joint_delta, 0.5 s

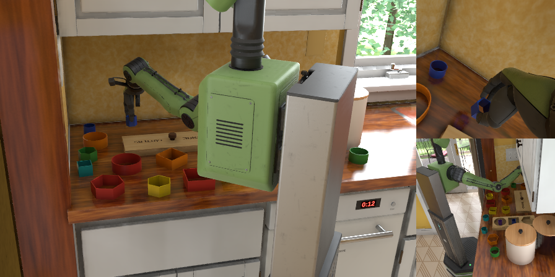R joints 48 30 61 -81 34, 644 -497 83, 0 0 -100, 61 -79 0, 30, tips 15 24 124, 24 69 126, 6 69 125, -10 41 57. Torso joints 750. Base. Camera -263 917 710, 36 -85 -39, -92 -40 2

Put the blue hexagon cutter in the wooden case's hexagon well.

R491509527473518485t501512497i499494499m500494498r500502498 B500500500
